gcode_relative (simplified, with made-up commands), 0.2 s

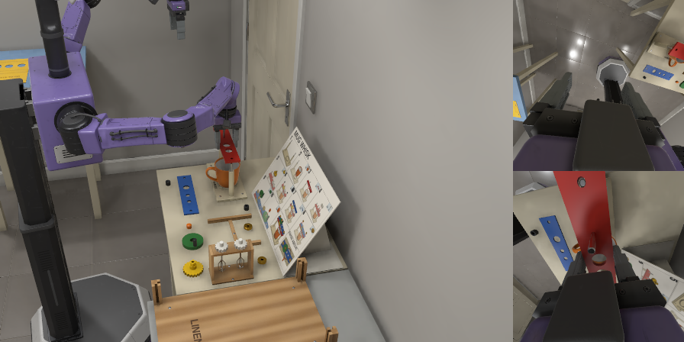R 555 -110 169, 0 1 -100, 99 -12 0, 52. L 499 309 433, 0 0 -100, 0 -100 0, 94. Base. Camera 35 -1701 1227, 30 76 -57, 93 -35 3

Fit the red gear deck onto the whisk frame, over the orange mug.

T1 G91 G1 X-1.1 Y2.4 Z-2.2 A0.0 B0.0 C0.0 S37.4
